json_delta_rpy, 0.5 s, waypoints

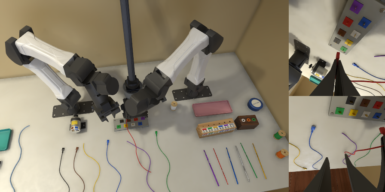R 205 -115 126, 44 26 -86, -41 91 7, 26. L 186 -18 95, -17 -55 -82, 95 14 -30, 3. Camera 601 -43 840, -55 9 -83, 16 99 1

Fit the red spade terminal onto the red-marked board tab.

{"right": {"position": {"x": 0.4, "y": -0.9, "z": 0.5}, "rotation": {"roll": 0.1, "pitch": -0.1, "yaw": 0.0}}, "left": {"position": {"x": -21.7, "y": 3.5, "z": -18.0}, "rotation": {"roll": 3.6, "pitch": -15.7, "yaw": -7.4}, "grip": 0.00}}
